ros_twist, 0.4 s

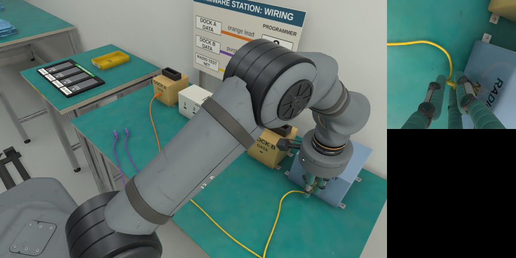R 636 -246 49, 21 -1 -98, 49 87 10, 18. Base. Camera 113 -318 611, 55 54 -64, 70 -71 0

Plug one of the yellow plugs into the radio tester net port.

twist: {linear: {x: 0.000, y: 0.000, z: 0.000}, angular: {x: 0.00, y: -0.01, z: 0.00}}
gripper: {position: 0.028}
cmd_vel: {linear: {x: 0.000, y: 0.000}, angular: {z: 0.000}}
